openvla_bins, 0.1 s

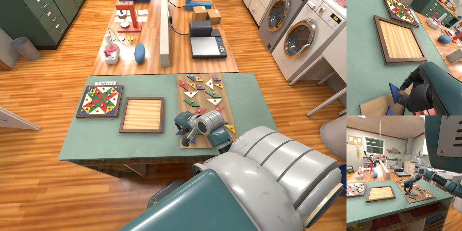R 42 69 683, 1 50 86, -71 -60 36, 0, tips 14 36 125, 16 59 126, 6 44 69, -10 41 61, -22 40 55. Base. Head -32 60. Camera 695, 0 -49 -87

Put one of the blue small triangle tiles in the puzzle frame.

112 124 131 128 127 126 0 129 128 128 128 128 128 128 128 127 128 128 128 128 128 128 128 128 128 128 128
